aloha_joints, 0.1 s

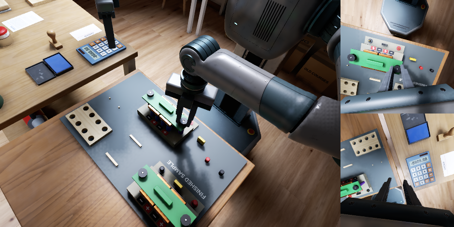R joints 113 57 -106 117 -78 88 -98, 524 -318 196, 0 0 -100, -42 -91 0, 42. L joints 94 26 -94 114 -88 86 -68, 519 64 118, 0 0 -100, -42 91 0, 24. Torso joints 577. Camera 825 264 662, -44 -37 -82, -73 68 8
[1.643, 0.458, -1.645, 1.989, -1.531, 1.504, -1.179, 0.19, 1.967, 1.003, -1.848, 2.034, -1.355, 1.529, -1.706, 0.33, 0.577]

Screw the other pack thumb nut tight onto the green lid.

[1.630, 0.460, -1.635, 1.995, -1.546, 1.512, -1.862, 0.00, 1.965, 1.003, -1.849, 2.035, -1.357, 1.527, -1.706, 0.33, 0.578]
